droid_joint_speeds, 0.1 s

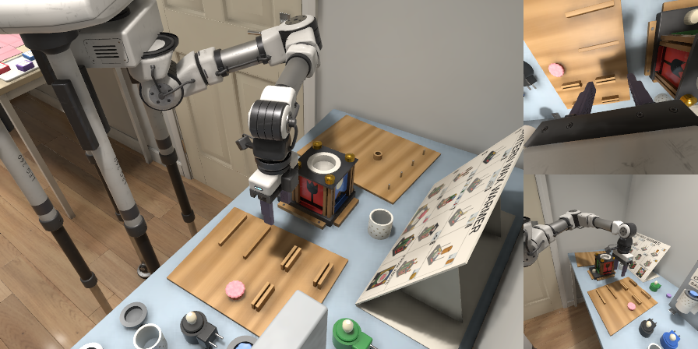R joints -18 102 83 118 76 91 105, 554 -283 135, 0 0 -100, 42 91 0, 58. Torso joints 591. Base. Camera 647 -860 754, -15 73 -66, 99 13 -8

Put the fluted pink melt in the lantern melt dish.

[0.58, -0.04, 0.20, -0.16, 0.10, -0.16, -0.55, 0.48, 0.000, 0.000, 0.000, 0.00]
